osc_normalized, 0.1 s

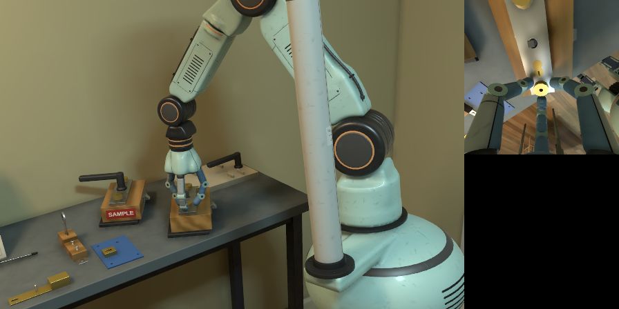R 402 138 82, 0 0 -100, -99 -15 0, 31, tips 0 -24 147, 21 12 147, -20 12 147. Base. Camera -555 888 654, 68 -65 -35, -71 -70 -6

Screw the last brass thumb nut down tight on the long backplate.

[0.000, 0.000, 0.000, 0.000, 0.000, 0.000, 0.65, 0.000, 0.038, 0.000, -0.032, -0.020, 0.000, 0.025, -0.019, 0.000, 0.000, 0.000, 0.000]
